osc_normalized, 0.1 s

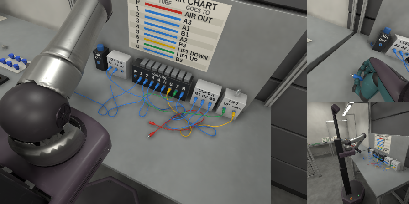R 371 387 909, -3 39 -92, 100 5 -1, 1, tips 19 34 106, 19 55 108, 7 44 63, -10 41 57, -22 42 51. Base. Camera -39 -272 1584, 61 23 -76, 42 -90 7

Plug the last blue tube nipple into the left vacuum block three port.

[0.039, -0.048, 0.054, 0.007, 0.022, -0.107, 0.99, 0.000, 0.006, -0.006, 0.000, 0.000, 0.000, 0.000, 0.000, 0.000, 0.001, 0.009, -0.003, 0.000, 0.000, 0.000, 0.000, 0.000, 0.000]
